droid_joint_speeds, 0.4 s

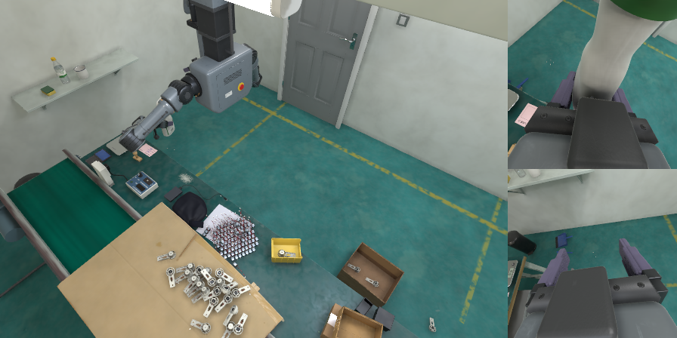R joints 12 32 -17 113 -19 -55 48, 609 -233 350, 85 8 -52, 10 -100 0, 94. L joints -5 73 -32 120 -26 6 40, 360 207 236, 32 -74 -59, -92 -39 0, 60. Torso joints 554. Base. Camera -1040 913 1502, 42 -48 -77, -75 -66 0

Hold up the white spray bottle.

[0.00, 0.00, 0.00, 0.00, 0.00, 0.00, 0.00, 0.00, 0.40, -0.73, -0.13, -0.09, -0.12, -0.86, 0.22, 0.47, 0.000, 0.000, 0.000, 0.000]
